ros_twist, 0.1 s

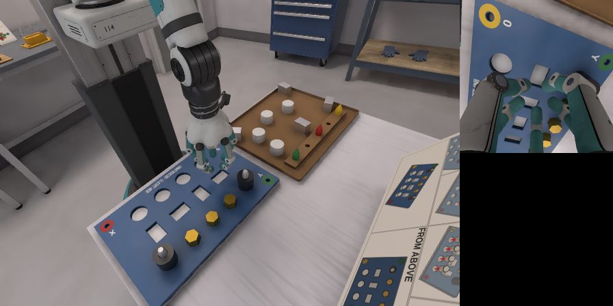R 552 -80 87, 0 0 -100, 82 -57 0, 34, tips 0 -25 146, 24 -8 146, 15 20 146, -14 20 147, -24 -8 146. Camera 874 -326 513, -51 48 -71, 74 67 -8

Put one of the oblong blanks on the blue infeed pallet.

twist: {linear: {x: -0.098, y: 0.206, z: 0.001}, angular: {x: -0.03, y: 0.00, z: -0.47}}
gripper: {position: 0.034}
thumb: {thumb_x: 0.000, thumb_y: 0.000, thumb_z: 0.000}
index: {index_x: 0.000, index_y: 0.000, index_z: 0.000}
middle: {middle_x: 0.000, middle_y: 0.000, middle_z: 0.000}
ring: {ring_x: 0.000, ring_y: 0.000, ring_z: 0.000}
little: {little_x: 0.000, little_y: 0.000, little_z: 0.000}
